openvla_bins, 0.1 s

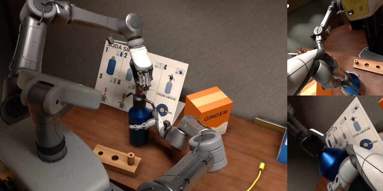R -41 96 1578, -97 1 22, 17 -63 76, 72, tips 11 4 133, 25 95 135, 8 89 137, -10 96 132. L -16 -43 1457, -1 77 64, -46 -57 68, 36, tips 14 -25 134, 25 -76 136, 7 -78 135, -11 -44 71. Base. Camera 1212, 3 -77 -64

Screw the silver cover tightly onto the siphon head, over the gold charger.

128 128 128 128 128 128 140 128 128 128 128 128 128 128 128 128 128 128 128 128 128 128 128 128 128 68 128 127 128 128 129 128 128 129 128 128 128 128 128 128 128
